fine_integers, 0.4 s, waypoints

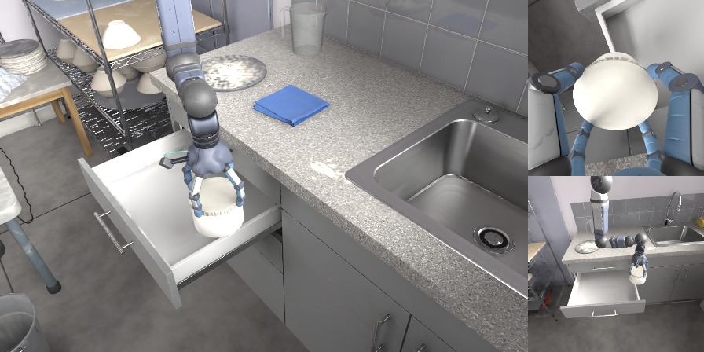R -10 -214 863, 0 0 -100, 74 67 0, 119, tips 0 -69 147, 67 0 147, 1 66 146, -66 -1 147. Base. Camera -130 -999 1555, 23 74 -64, 94 -34 -5
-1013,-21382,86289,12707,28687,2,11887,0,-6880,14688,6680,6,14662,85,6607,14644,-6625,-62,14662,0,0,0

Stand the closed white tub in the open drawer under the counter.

-5200,-10046,82442,18675,25298,-67,10402,0,-3639,14487,1578,-68,13762,65,1517,13743,-1644,-25,13791,3,-18,2
